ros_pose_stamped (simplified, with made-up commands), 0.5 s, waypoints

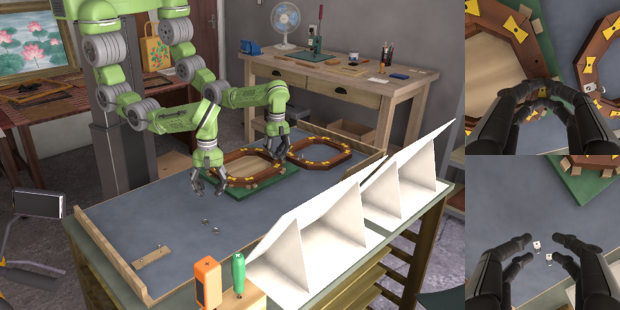R 553 -285 985, 0 0 -100, 86 52 0, 32, tips 19 -24 147, 18 23 146, -18 24 146, -18 -24 147. L 607 101 944, 3 -1 -100, 66 75 1, 0, tips 19 8 146, 18 -4 145, -18 -4 145, -18 8 145. Base. Camera 1144 -1113 1633, -46 76 -46, 86 51 -2
right_pose: {position: {x: 0.5532, y: -0.2851, z: 0.9849}, orientation: {x: 0.492, y: 0.871, z: 0.000, w: 0.001}}
right_gripper: {position: 0.0317}
right_thumb: {thumb_x: 0.0186, thumb_y: -0.0243, thumb_z: 0.1467}
right_index: {index_x: 0.0184, index_y: 0.0235, index_z: 0.1462}
right_middle: {middle_x: -0.0184, middle_y: 0.0236, middle_z: 0.1464}
right_ring: {ring_x: -0.0184, ring_y: -0.0242, ring_z: 0.1467}
left_pose: {position: {x: 0.6071, y: 0.1012, z: 0.9437}, orientation: {x: 0.355, y: 0.935, z: 0.003, w: 0.014}}
left_gripper: {position: 0.0000}
left_thumb: {thumb_x: 0.0188, thumb_y: 0.0079, thumb_z: 0.1462}
left_index: {index_x: 0.0184, index_y: -0.0039, index_z: 0.1446}
left_middle: {middle_x: -0.0184, middle_y: -0.0043, middle_z: 0.1452}
left_ring: {ring_x: -0.0184, ring_y: 0.0081, ring_z: 0.1454}
base: {forward: 0.0000, left: 0.0000, turn_left: 0.000}

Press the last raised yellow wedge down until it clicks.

right_pose: {position: {x: 0.5553, y: -0.2841, z: 0.9841}, orientation: {x: 0.492, y: 0.871, z: -0.001, w: 0.000}}
right_gripper: {position: 0.0340}
right_thumb: {thumb_x: 0.0186, thumb_y: -0.0278, thumb_z: 0.1477}
right_index: {index_x: 0.0184, index_y: 0.0276, index_z: 0.1472}
right_middle: {middle_x: -0.0184, middle_y: 0.0278, middle_z: 0.1474}
right_ring: {ring_x: -0.0184, ring_y: -0.0276, ring_z: 0.1478}
left_pose: {position: {x: 0.6018, y: 0.1030, z: 0.9214}, orientation: {x: 0.350, y: 0.937, z: 0.001, w: -0.001}}
left_thumb: {thumb_x: 0.0188, thumb_y: -0.0262, thumb_z: 0.1222}
left_index: {index_x: 0.0184, index_y: 0.0386, index_z: 0.1095}
left_middle: {middle_x: -0.0184, middle_y: 0.0389, middle_z: 0.1090}
left_ring: {ring_x: -0.0184, ring_y: -0.0374, ring_z: 0.1091}
